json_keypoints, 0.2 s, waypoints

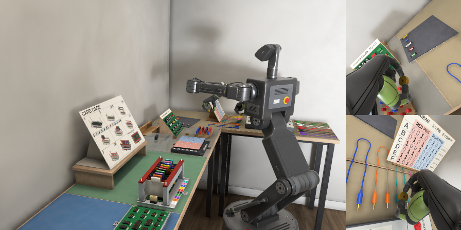R 456 -156 81, -2 1 -100, 95 31 -1, 11, tips 18 28 107, 18 63 108, 7 45 63, -10 43 56, -22 42 51. L 442 169 147, 1 -1 -100, -78 -62 -1, 11, tips 18 -28 107, 19 -63 108, 6 -45 63, -10 -43 56, -22 -42 51. Base. Camera -1336 1464 702, 84 -47 -26, -48 -88 2
{"right": {"points": [458.0, -157.1, 200.5, 441.3, -160.3, 80.7, 470.7, -150.8, 80.4], "thumb": [17.6, 28.2, 106.9], "index": [17.6, 63.5, 108.3], "middle": [6.6, 44.9, 62.9], "ring": [-10.0, 42.8, 55.8], "little": [-21.9, 42.0, 50.9]}, "left": {"points": [440.4, 170.3, 266.5, 429.9, 160.0, 146.5, 454.0, 179.0, 146.6], "thumb": [17.7, -28.5, 107.0], "index": [19.1, -63.1, 108.5], "middle": [6.4, -45.2, 62.6], "ring": [-10.0, -43.1, 55.7], "little": [-22.0, -41.9, 50.8]}, "base": [0.0, 0.0, 0.000]}

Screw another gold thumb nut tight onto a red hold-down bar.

{"right": {"points": [458.0, -158.8, 200.4, 446.6, -160.2, 80.5, 465.6, -154.0, 80.3], "thumb": [17.0, 31.7, 104.0], "index": [18.8, 55.8, 104.6], "middle": [6.6, 44.7, 63.0], "ring": [-10.0, 42.9, 55.5], "little": [-21.4, 41.7, 51.0]}, "left": {"points": [440.7, 168.7, 267.0, 434.4, 161.6, 147.0, 450.1, 174.0, 147.1], "thumb": [19.0, -39.6, 101.8], "index": [19.9, -49.8, 101.8], "middle": [6.5, -44.4, 63.1], "ring": [-10.2, -43.3, 55.6], "little": [-21.6, -41.9, 50.7]}, "base": [-2.2, 5.9, 0.007]}
